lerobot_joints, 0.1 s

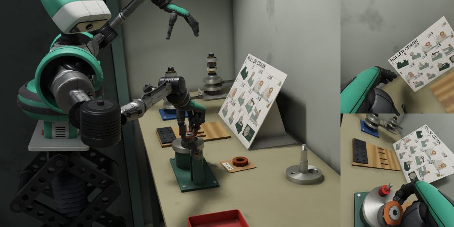R joints 63 77 -62 135 77 -53 7, 400 -154 134, 1 2 -100, 65 76 2, 48, tips 14 10 125, 23 72 125, 6 73 125, -10 42 58, -22 41 52. L joints 105 71 -60 112 82 -94 38, 480 294 384, 0 -1 -100, -100 1 0, 96, tips 15 12 123, 21 -106 124, 4 -106 125, -13 -107 122, -28 -104 102. Torso joints 229. Base. Camera 169 -1478 660, 12 94 -32, 98 -16 -8
{"right_j1.pos": 63.4, "right_j2.pos": 77.3, "right_j3.pos": -61.6, "right_j4.pos": 134.6, "right_j5.pos": 76.9, "right_j6.pos": -53.3, "right_j7.pos": 7.0, "right_grip.pos": 50, "right_thumb_x.pos": 14.4, "right_thumb_y.pos": 9.9, "right_thumb_z.pos": 124.6, "right_index_x.pos": 23.5, "right_index_y.pos": 72.2, "right_index_z.pos": 125.3, "right_middle_x.pos": 6.0, "right_middle_y.pos": 72.8, "right_middle_z.pos": 125.1, "right_ring_x.pos": -10.4, "right_ring_y.pos": 41.8, "right_ring_z.pos": 57.5, "right_little_x.pos": -21.6, "right_little_y.pos": 40.9, "right_little_z.pos": 52.4, "left_j1.pos": 105.1, "left_j2.pos": 71.1, "left_j3.pos": -60.0, "left_j4.pos": 111.7, "left_j5.pos": 82.2, "left_j6.pos": -94.0, "left_j7.pos": 37.6, "left_grip.pos": 100, "left_thumb_x.pos": 15.1, "left_thumb_y.pos": 12.0, "left_thumb_z.pos": 123.1, "left_index_x.pos": 21.1, "left_index_y.pos": -105.7, "left_index_z.pos": 124.2, "left_middle_x.pos": 4.0, "left_middle_y.pos": -106.2, "left_middle_z.pos": 125.3, "left_ring_x.pos": -12.5, "left_ring_y.pos": -106.9, "left_ring_z.pos": 121.6, "left_little_x.pos": -28.1, "left_little_y.pos": -104.4, "left_little_z.pos": 102.2, "t1.pos": 228.7, "forward.pos": 0.0, "left.pos": 0.0, "turn_left.pos": 0.0}

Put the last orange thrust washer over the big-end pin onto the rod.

{"right_j1.pos": 63.4, "right_j2.pos": 77.3, "right_j3.pos": -61.6, "right_j4.pos": 134.7, "right_j5.pos": 76.9, "right_j6.pos": -53.3, "right_j7.pos": 7.0, "right_grip.pos": 34, "right_thumb_x.pos": 14.4, "right_thumb_y.pos": 13.9, "right_thumb_z.pos": 124.6, "right_index_x.pos": 23.5, "right_index_y.pos": 70.2, "right_index_z.pos": 125.2, "right_middle_x.pos": 6.0, "right_middle_y.pos": 70.8, "right_middle_z.pos": 125.1, "right_ring_x.pos": -9.7, "right_ring_y.pos": 41.2, "right_ring_z.pos": 58.0, "right_little_x.pos": -20.9, "right_little_y.pos": 40.3, "right_little_z.pos": 52.4, "left_j1.pos": 105.1, "left_j2.pos": 71.1, "left_j3.pos": -60.0, "left_j4.pos": 111.7, "left_j5.pos": 82.2, "left_j6.pos": -94.0, "left_j7.pos": 37.6, "left_grip.pos": 100, "left_thumb_x.pos": 15.1, "left_thumb_y.pos": 12.0, "left_thumb_z.pos": 123.1, "left_index_x.pos": 21.1, "left_index_y.pos": -105.7, "left_index_z.pos": 124.2, "left_middle_x.pos": 4.0, "left_middle_y.pos": -106.2, "left_middle_z.pos": 125.3, "left_ring_x.pos": -12.5, "left_ring_y.pos": -106.9, "left_ring_z.pos": 121.6, "left_little_x.pos": -28.1, "left_little_y.pos": -104.4, "left_little_z.pos": 102.2, "t1.pos": 228.7, "forward.pos": 0.0, "left.pos": 0.0, "turn_left.pos": 0.0}
